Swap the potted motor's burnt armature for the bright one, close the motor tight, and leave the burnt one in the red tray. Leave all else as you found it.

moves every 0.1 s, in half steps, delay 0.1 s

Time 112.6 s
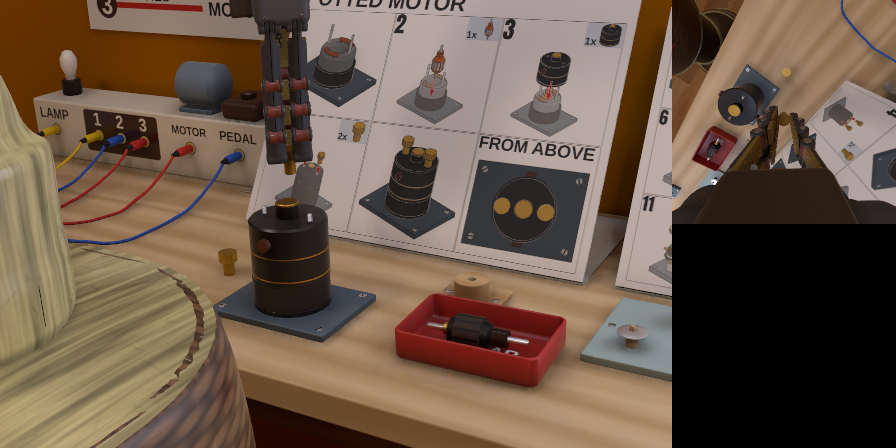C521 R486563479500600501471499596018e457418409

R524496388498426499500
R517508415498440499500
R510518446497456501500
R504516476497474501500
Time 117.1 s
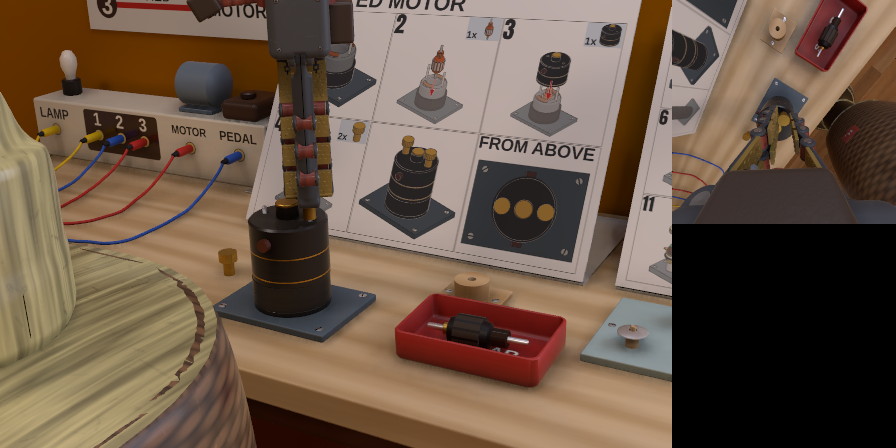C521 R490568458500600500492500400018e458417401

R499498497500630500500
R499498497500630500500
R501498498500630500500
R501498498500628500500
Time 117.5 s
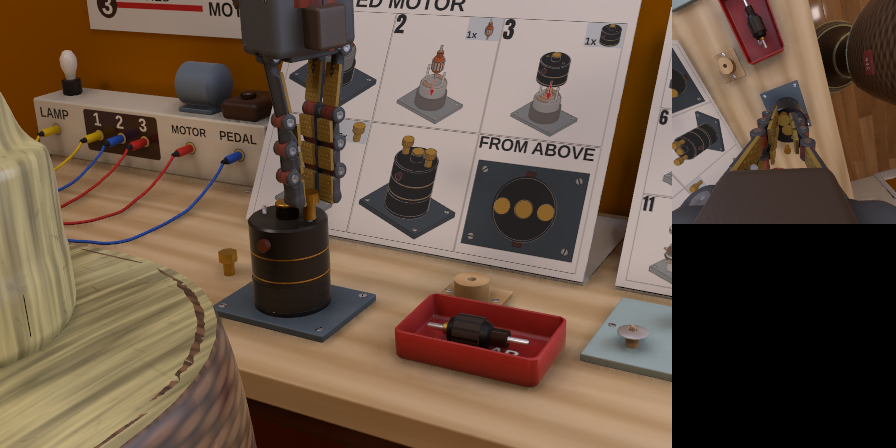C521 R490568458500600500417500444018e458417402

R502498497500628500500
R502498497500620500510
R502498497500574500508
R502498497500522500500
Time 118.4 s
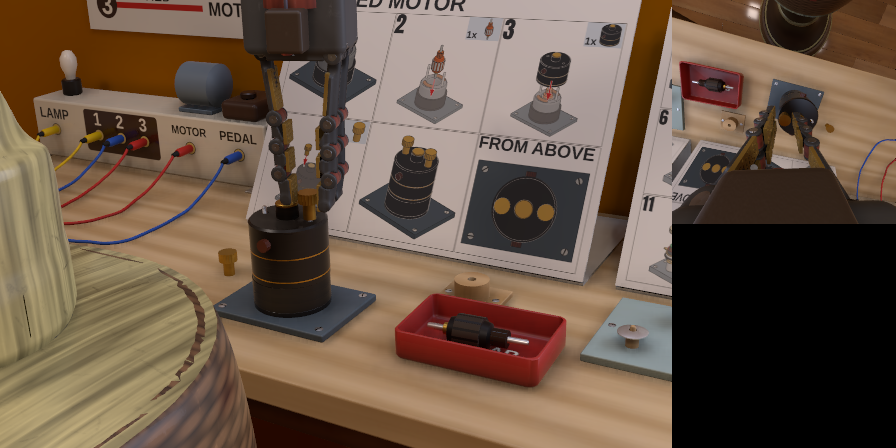C521 R490568458500600500404500527026e458417402

R499496497
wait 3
R501498498500450500500
R501498498500400500500
R499498497500372500500
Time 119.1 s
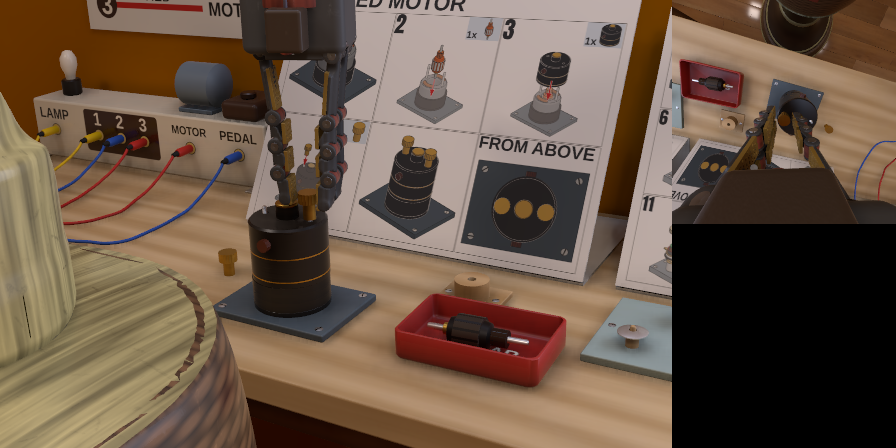C521 R490568458500600500401500517026e458417402

R499496497502372501500
R501496496502372501500
R502496497502372501500
R502498497500370500500
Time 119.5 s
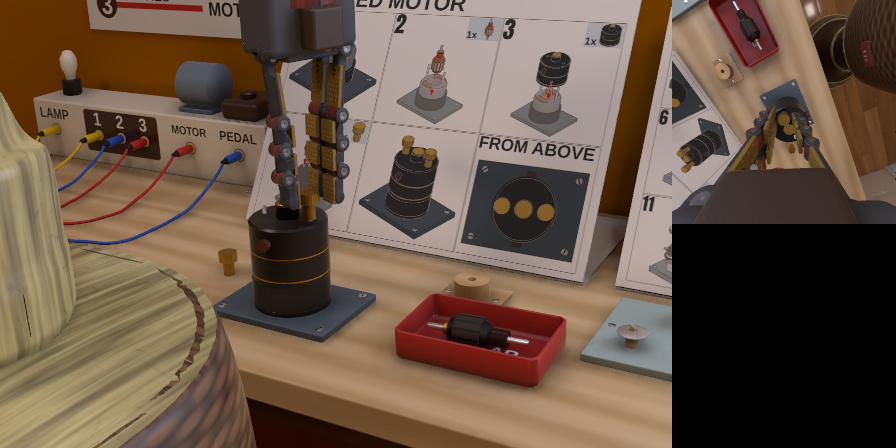C521 R490568458500600500425500434026e458417402

R501498498500370500500
R499498497500372500500
R499496497502372501500
R499496497500372500500
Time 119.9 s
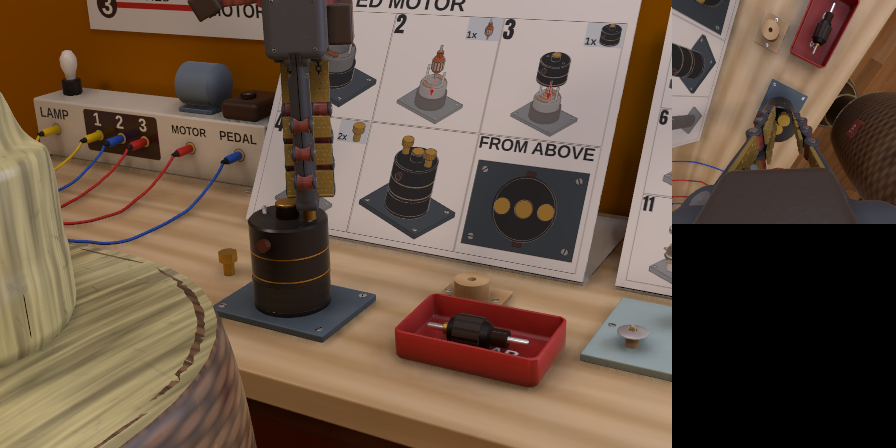C521 R490568458500600500516500401026e458417402

R501496496500372500500
R499498497500370500500
R501498498500370500500
R501498498500372500500
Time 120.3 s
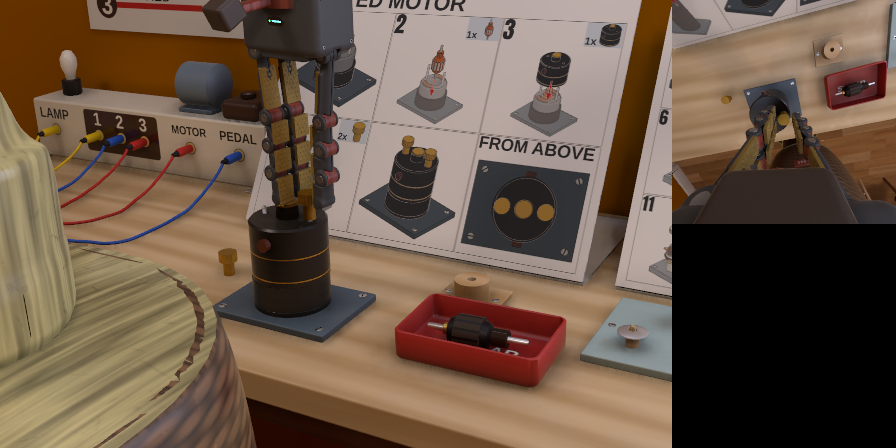C521 R490568458500600500581500442026e458417401

R502496497499372502500
R501496496499372502500
R501496498502372501500
R499498497502372501500
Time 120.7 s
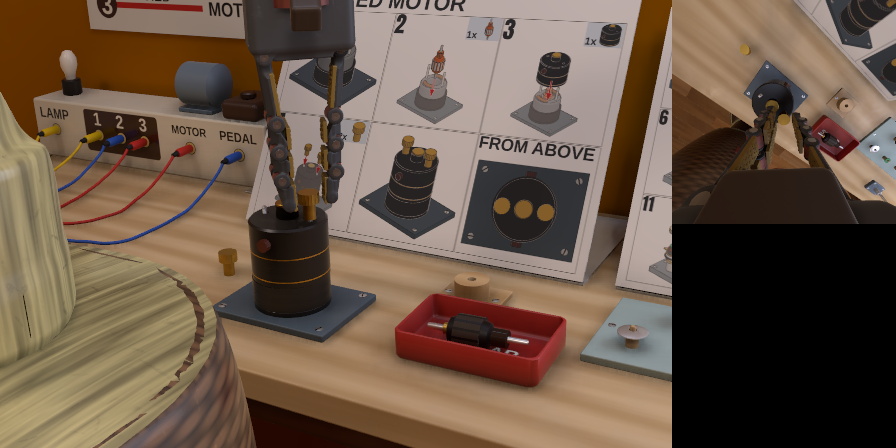C521 R490568458500600500593500537026e458417402

R499498497500370500500
R499498497500370500500
R501496498502372501500
R502496497502372501500
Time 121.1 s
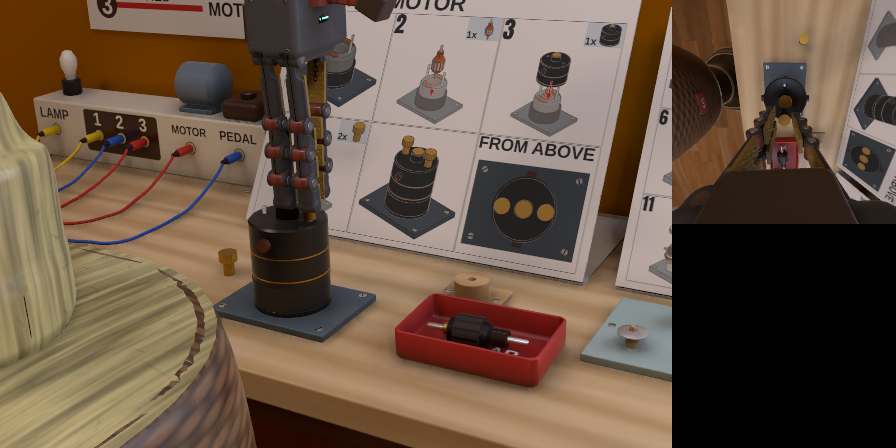C521 R490568458500600500528500596026e458417402

R502496497500372500500
R499496497500370500500
R499498497500380500488
R499498497502426501500
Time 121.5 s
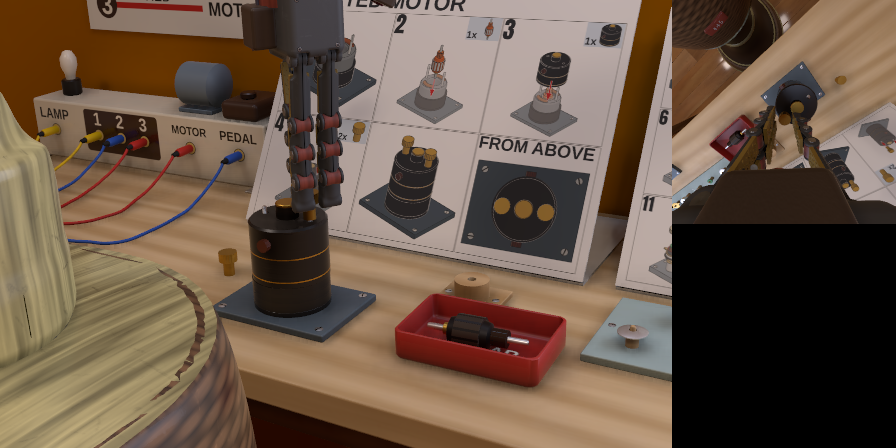C521 R490568458500600500452500588026e458417402

R499498497502486501500
R501496498500554500500
R502496497500600500500
R502496497500624500500
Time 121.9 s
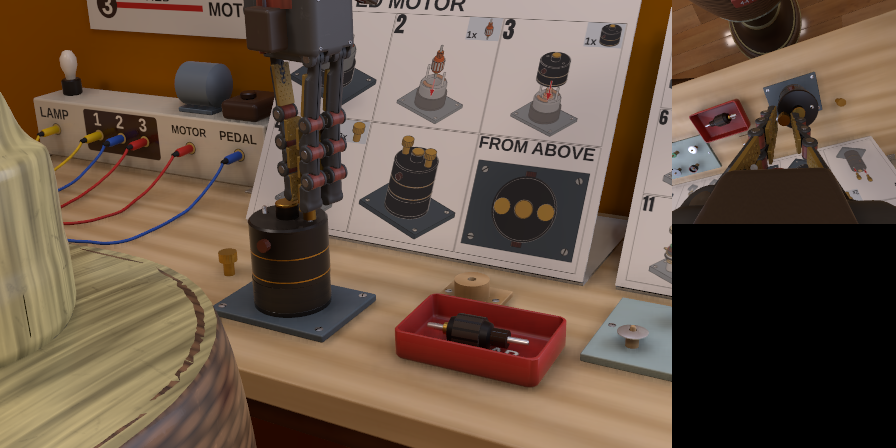C521 R490568458500600500437500578019e458417402

R502496497500628500500
R502496497498630499495
R502496497498630499500
R501496496498630499500
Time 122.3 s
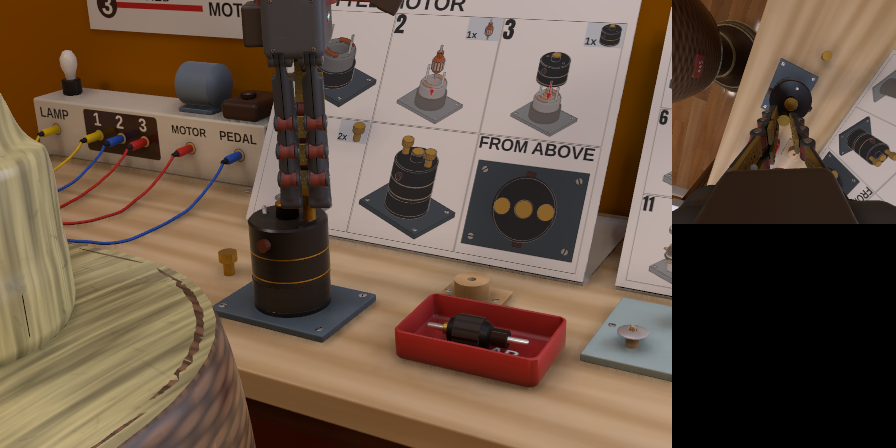C521 R490568458500600500530500595018e458417402

R501496496498628499500
R501496496498628499500
R501496496500630500500
R501496496500630500500
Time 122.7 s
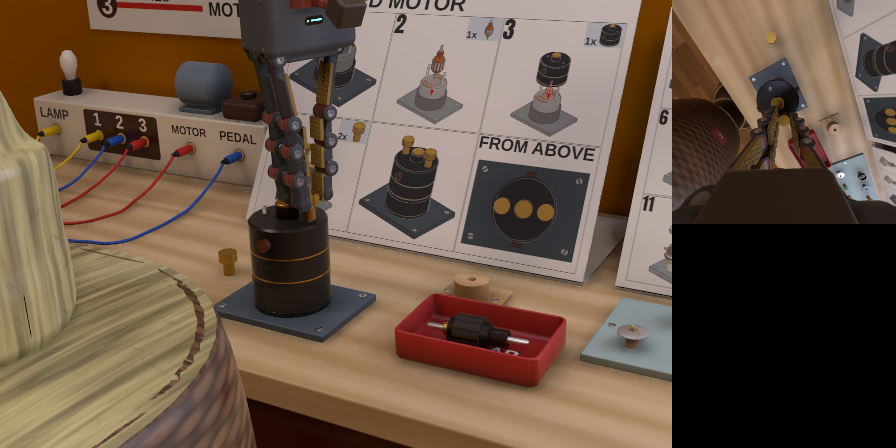C521 R490568459500600500589500547018e458417402

R501496496500630500500
R501496496500628500500
R501496496500628500500
R501496496500628500500
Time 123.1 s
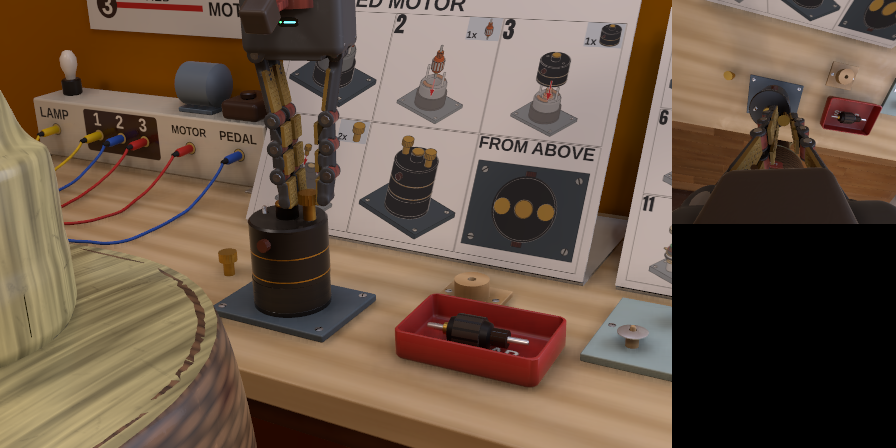C521 R491568458500600500591500459018e458417402

R501496496500630500500
R499496497498630499500
R499496497498628499500
R499496497500628500500
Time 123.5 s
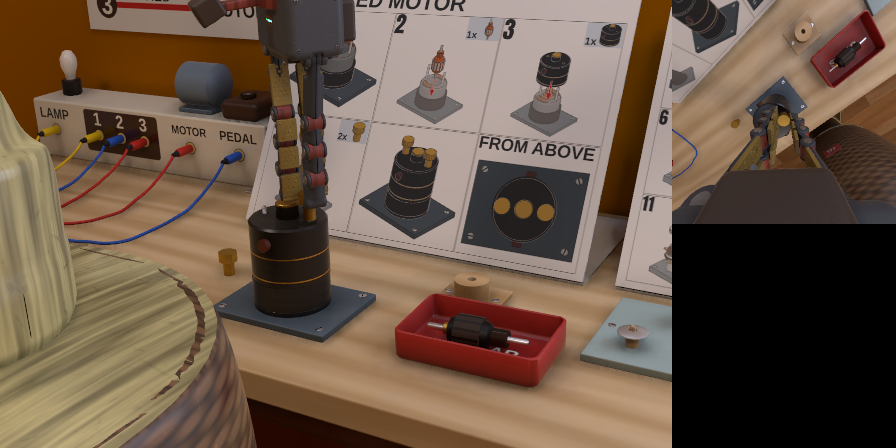C521 R491568458500600500514500401018e458417402

R499496497500628500500
R499496497500630500500
R499496497500630500500
R499496497500630500500
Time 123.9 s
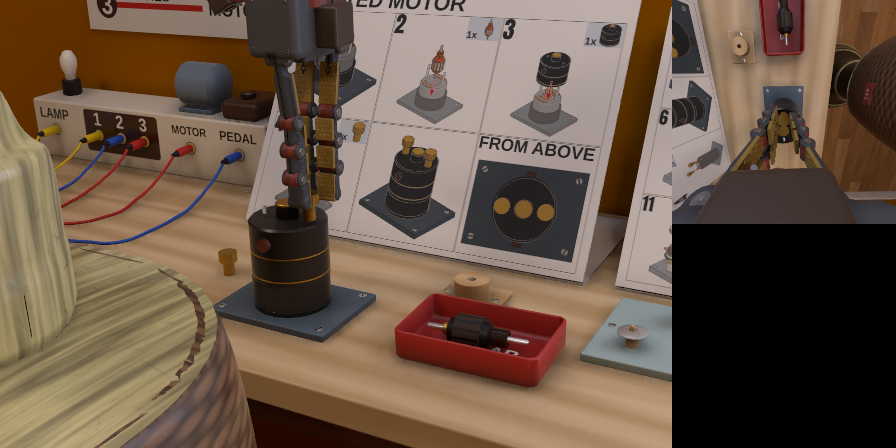C521 R490568458500600500431500427018e458417402

R501496498501628498500
R501496498501628498500
R501496498500620500510
R501496498500574500508
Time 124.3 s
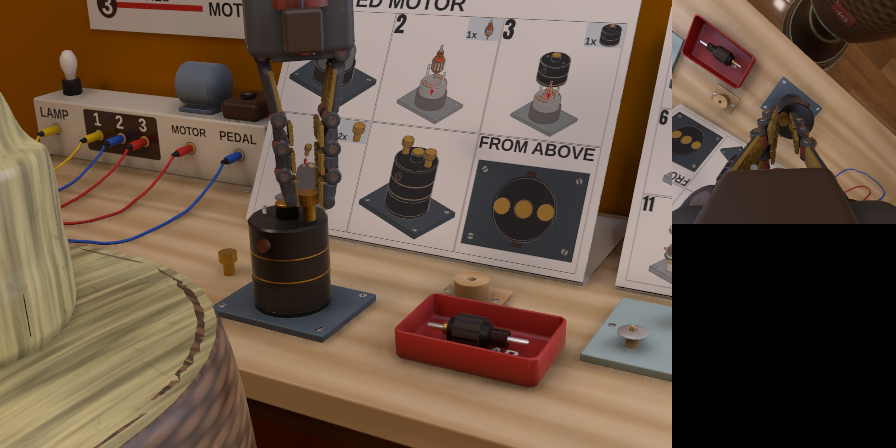C521 R490569458500600500400500497018e458417402

R501496498500522500500
hold
hold
R501498496
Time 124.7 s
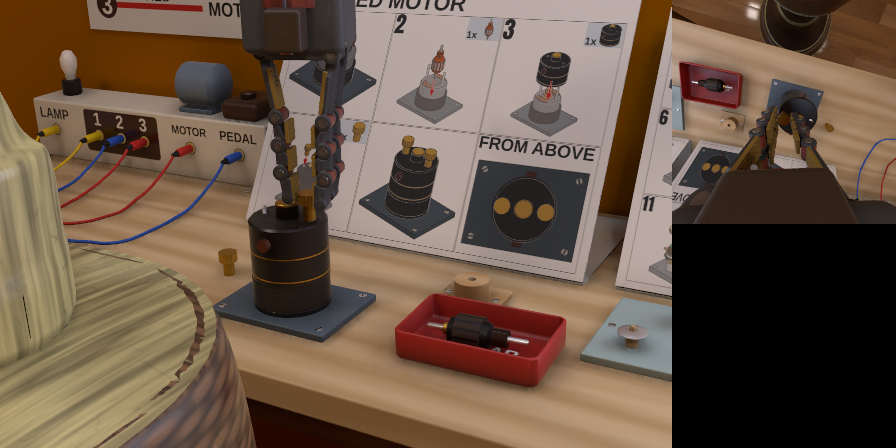C521 R490568458499600500404499527026e458417402

hold
hold
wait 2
R499496497501450498500
R499496497501400498500
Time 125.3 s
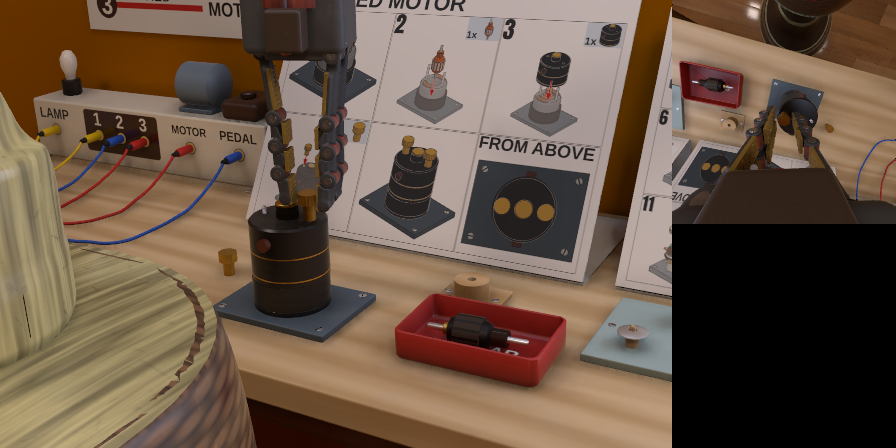C521 R490568458500600500401500517026e458417402

R499496497500372500500
R501498498499372502500
R501498498500372500500
R502498497500372500500
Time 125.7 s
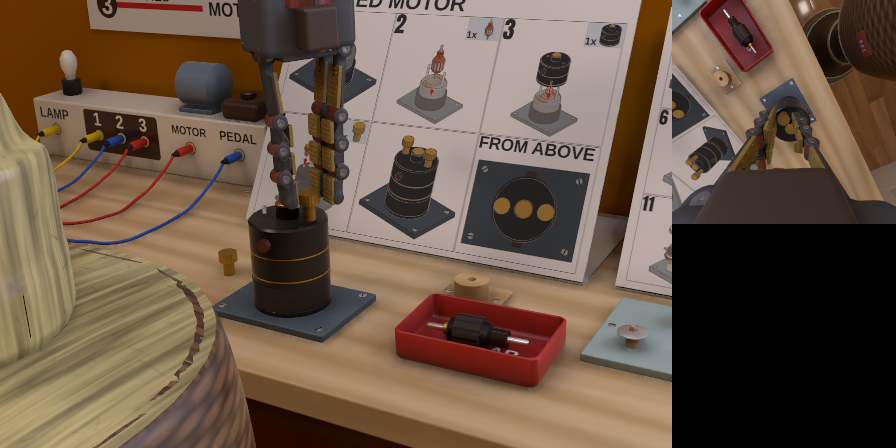C521 R490568458500600500425500434026e458417402

R501496496500370500500
R501496496499370502500
R499496497499372502500
R501498498502372501500
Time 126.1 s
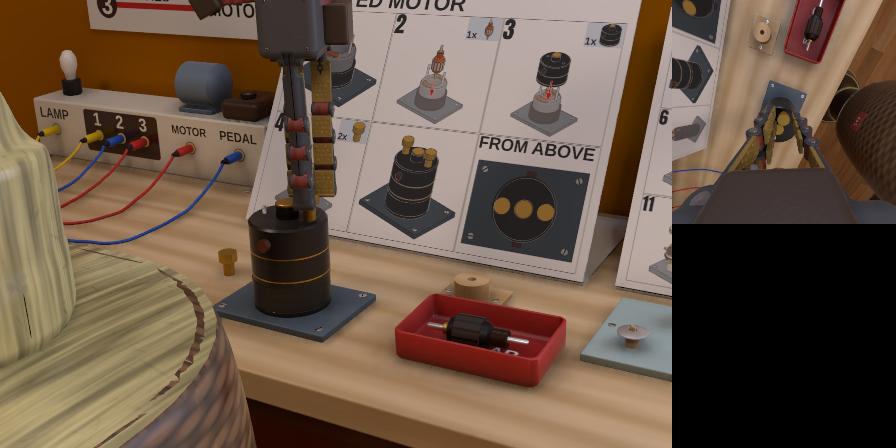C521 R490568458500600500505500400026e458417402

R501498498502372501500
R501498496500370500500
R501496496500370500500
R499496497500372500500
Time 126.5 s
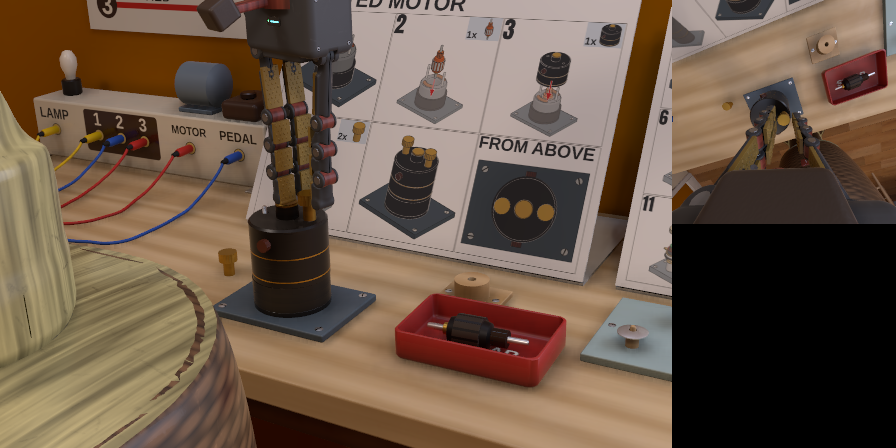C521 R490568458500600500574500433026e458417402

R501496498500372500500
R501498498500372500500
R501498498500372500500
R499498497500372500500
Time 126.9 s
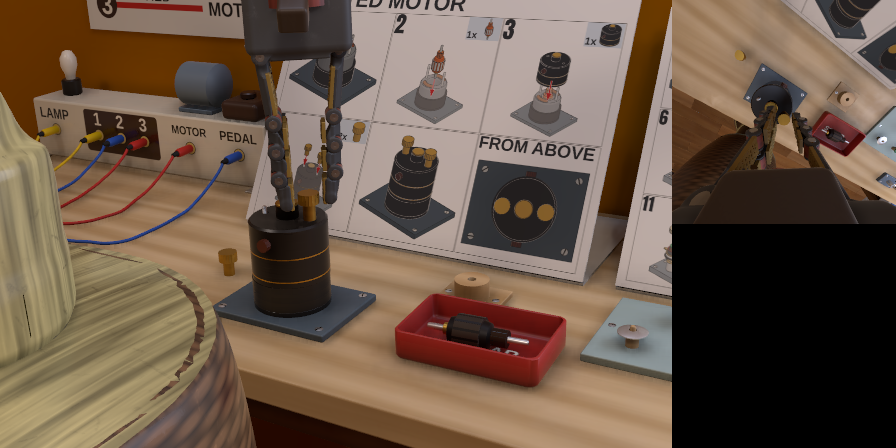C521 R490568458500600500596500527026e458417402

R499496497500370500500
R501496496500370500500
R502496497500372500500
R502498497500372500500
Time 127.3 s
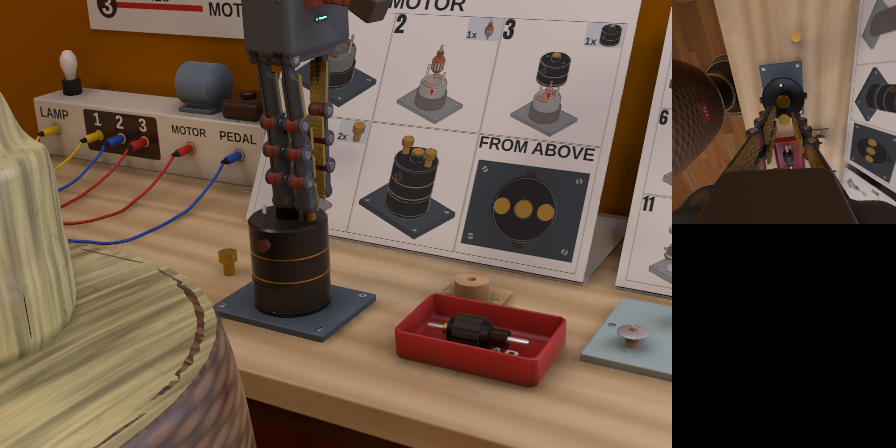C521 R490568458500600500539500592026e458417402

R501498498500372500500
R499498497499372502500
R499496497499372502500
R499496497500380500488
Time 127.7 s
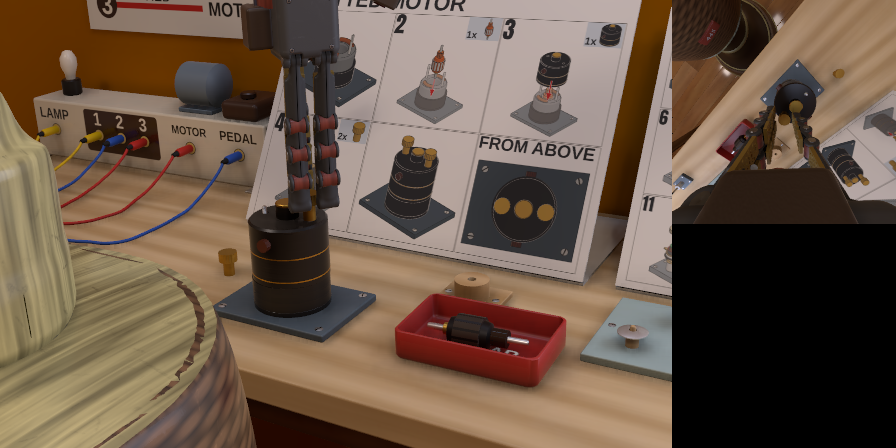C521 R490568458500600500453500588026e458417402

R499498497502426501500
R501498496502484501500
R502498497500552500500
R501496498500600500500
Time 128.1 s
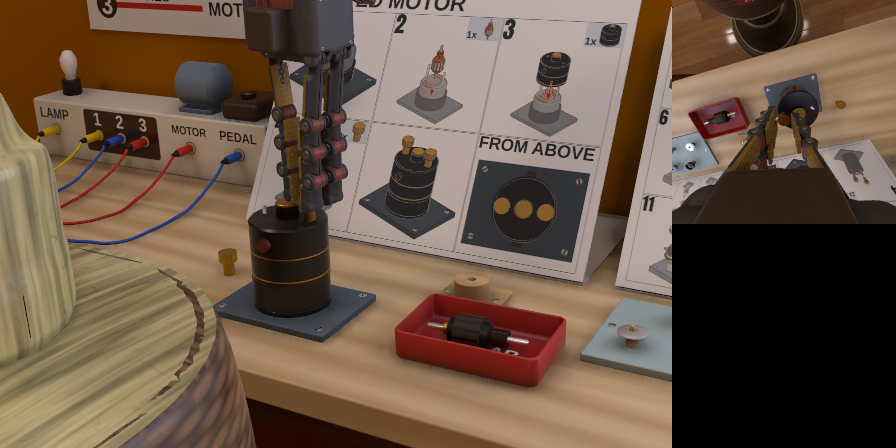C521 R490568458500600500437500577019e458417402

R502496497500624500500
R502496497501630498500
R502496497498630499495
R501496496500630500500
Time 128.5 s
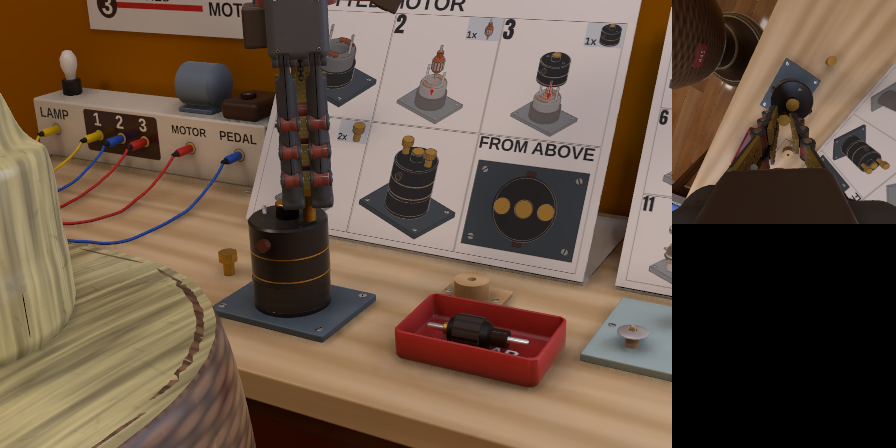C521 R490568458500600500519500598018e458417402

R501496496500630500500
R501496496500628500500
R501496496498628499500
R501496496498628499500
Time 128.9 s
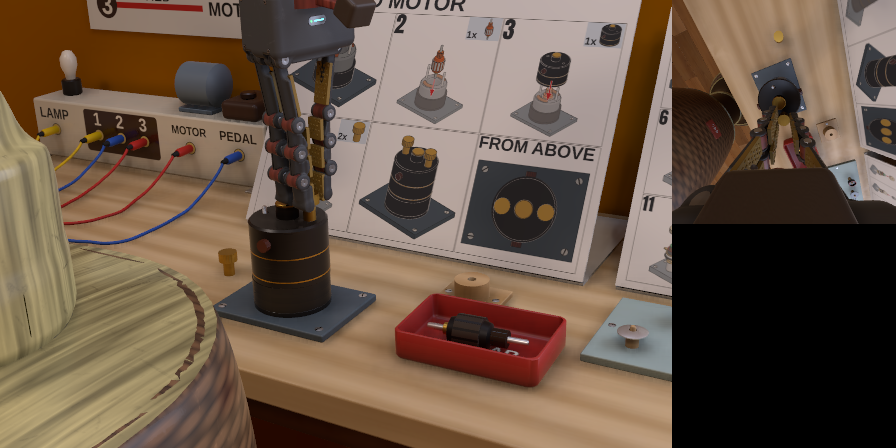C521 R490568458500600500589500546018e458417402

R501496496500630500500
R501496496500630500500
R501496496500630500500
R501496496500628500500
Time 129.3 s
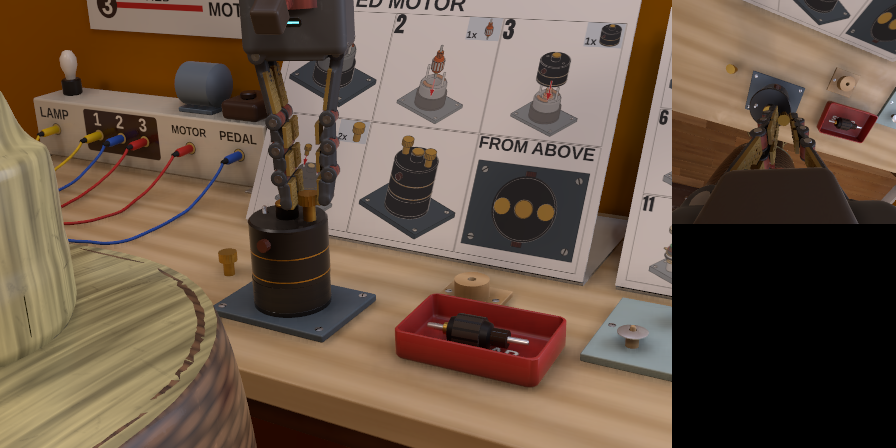C521 R490569458500600500591500459018e458417402

R501496496500628500500
R499496497500628500500
R499496497500628500500
R499496497500628500500
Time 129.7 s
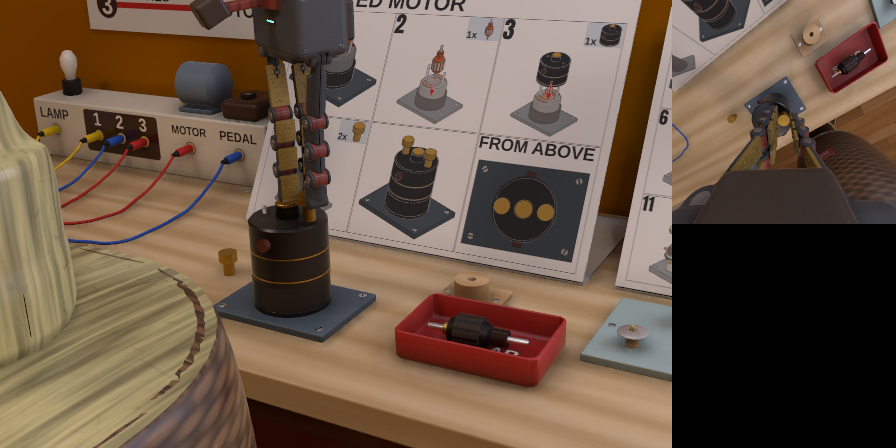C521 R490569458500600500525500403018e458417402

R499496497500630500500
R499496497498630499500
R499496497498628499500
R499496497500628500500
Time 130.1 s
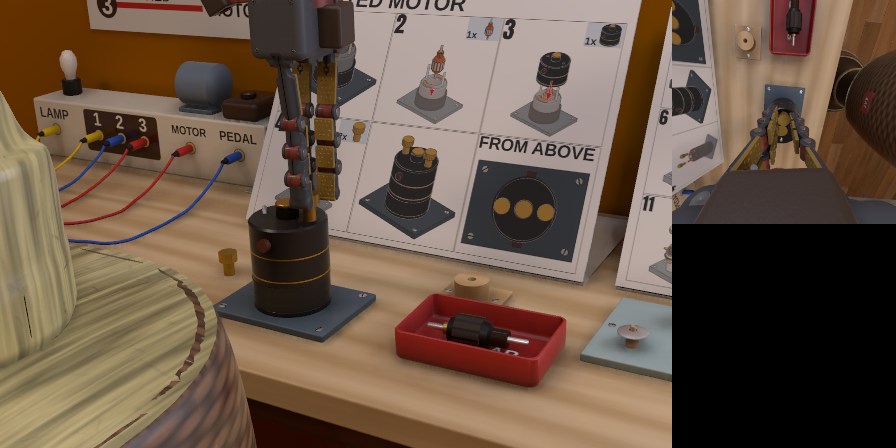C521 R490569458500600500449500414018e458417402

R499496497500630500500
R501496498501630498500
R501496498501628498500
R502496497501620498510
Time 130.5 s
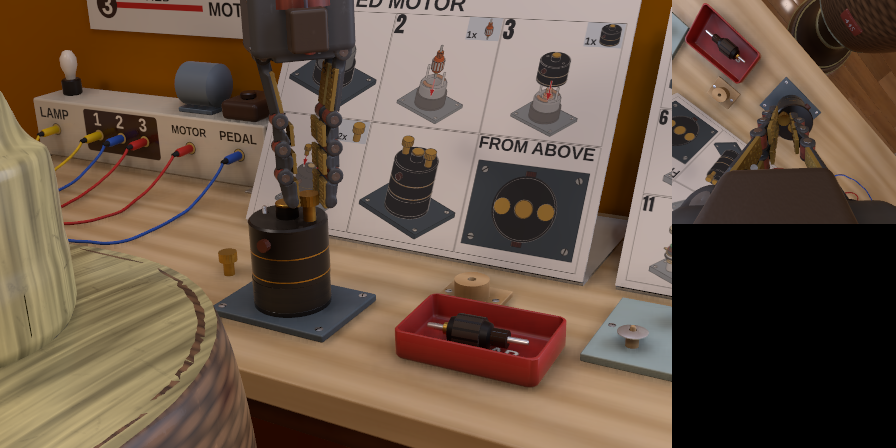C521 R490569458500600500400500497018e458417402

R502496497500574500508
R502496497500522500500
hold
hold
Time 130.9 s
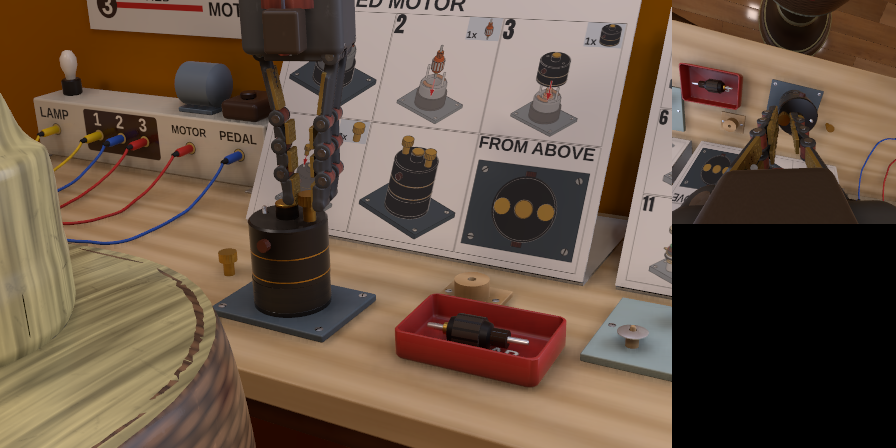C521 R491568458500600500404500527023e458417402

hold
hold
hold
R499498497
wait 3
R499496497500450500500
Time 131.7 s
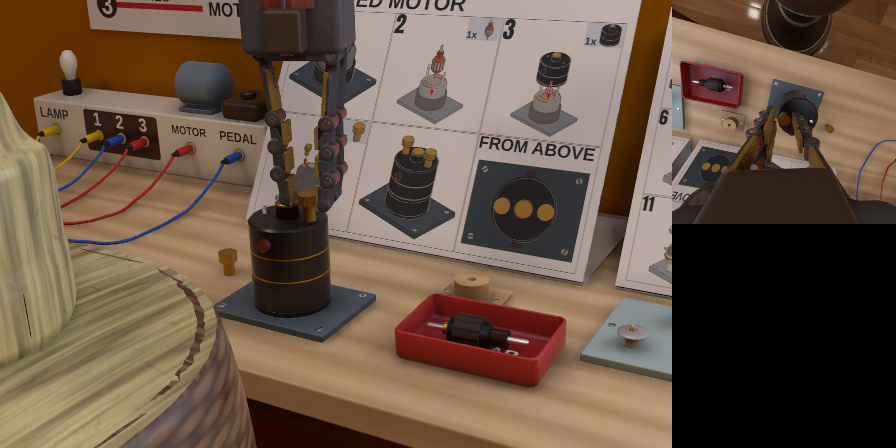C521 R490569458500600500404500527026e458417402

R499496497500400500500
R501496498500372500500
R502498497502372501500
R502498497502372501500
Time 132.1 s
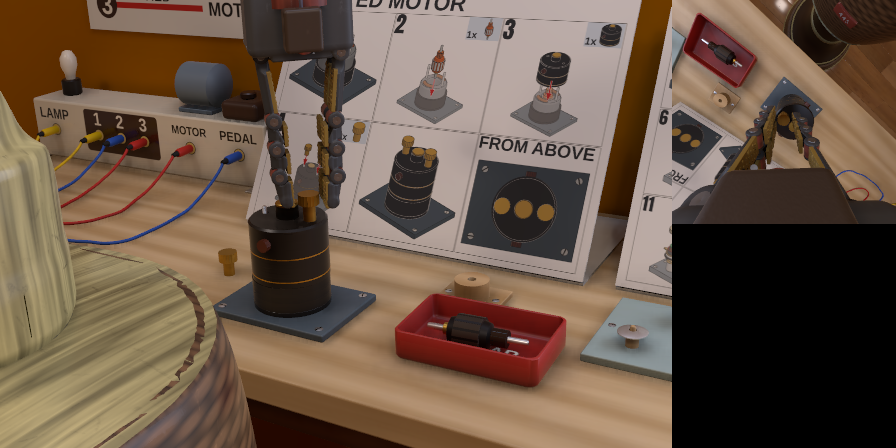C521 R490568458501600500408500462026e458417402

R501498496500372500500
R499496497500370500500
R499496497499370502500
R501496498499372502500
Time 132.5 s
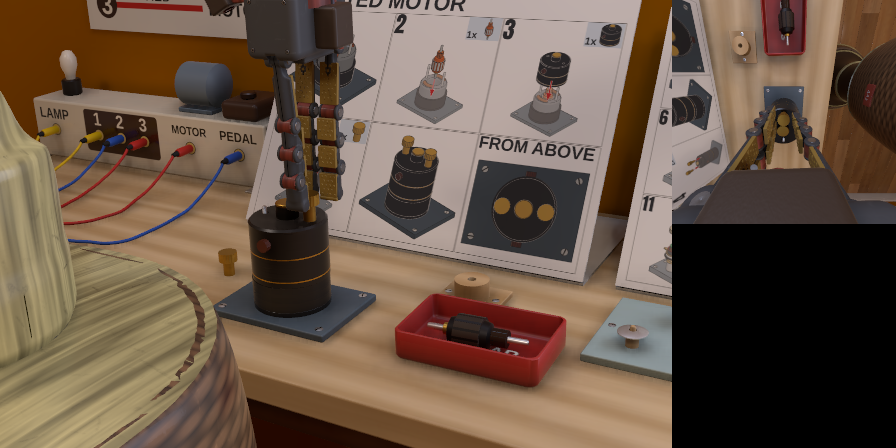C521 R490568458500600500472500404026e458417402

R501498498500372500500
R499498497502372501500
R501496496500372500500
R502496497500372500500
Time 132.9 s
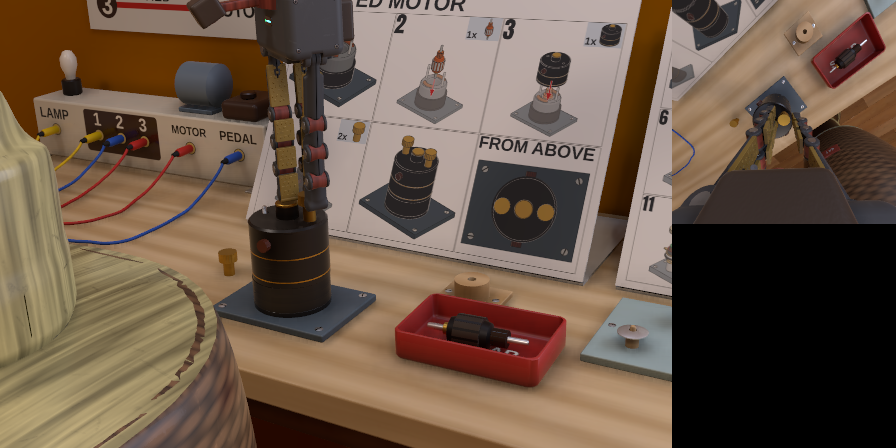C521 R490569458500600500557500418026e458417402

R501496498500370500500
R499498497500370500500
R499498497500372500500
R499498497500372500500
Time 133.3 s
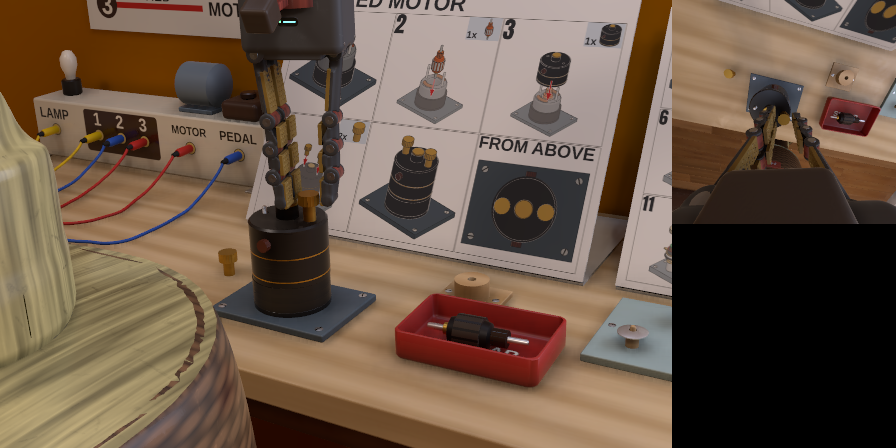C521 R490568458501600500600499494026e458417402

R501496498499372502500
R502496497499370502500
R502498497500370500500
R499498497502372501500
